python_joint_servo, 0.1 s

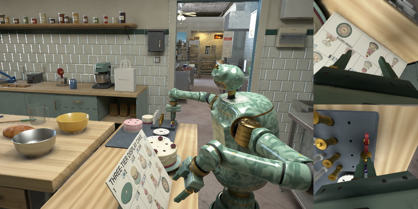R joints 134 101 -118 106 125 -118 -50, 355 -553 76, 1 0 -100, -100 -10 -1, 9. L joints 108 108 -91 132 115 -70 49, 400 402 134, 51 -28 -81, -3 94 -34, 80. Torso joints 258. Base. Camera 473 1105 637, 1 -97 -26, -100 -1 1
right.servo_j([2.345, 1.770, -2.058, 1.850, 2.181, -2.064, -0.868])
right.gripper.move(0.009)
left.servo_j([1.880, 1.890, -1.593, 2.296, 2.006, -1.223, 0.853])
left.gripper.move(0.080)
torso.move(0.258)
base.move(0.000, 0.000, 0.000)

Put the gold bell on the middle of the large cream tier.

right.servo_j([2.342, 1.767, -2.067, 1.840, 2.180, -2.052, -0.880])
right.gripper.move(0.005)
left.servo_j([1.880, 1.887, -1.592, 2.296, 2.005, -1.224, 0.858])
